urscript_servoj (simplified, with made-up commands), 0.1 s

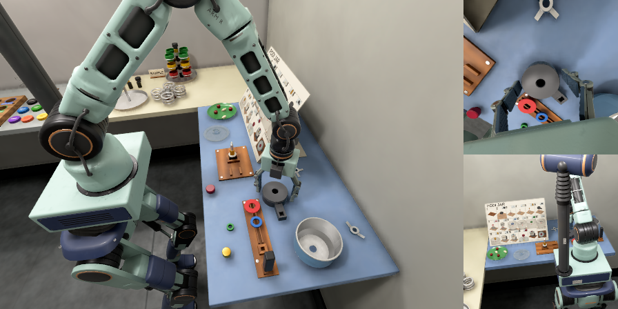R joints -7 43 -9 110 14 28 -73, 491 -6 830, 0 0 -100, 87 -49 0, 99. Torso joints 387. Base. Camera 320 -415 1435, 6 71 -70, 99 -14 -5
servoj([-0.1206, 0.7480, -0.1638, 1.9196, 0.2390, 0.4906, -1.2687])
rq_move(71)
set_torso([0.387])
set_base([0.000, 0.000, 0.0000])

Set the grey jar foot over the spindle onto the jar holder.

rq_move(115)
set_base([0.000, 0.000, -0.0002])
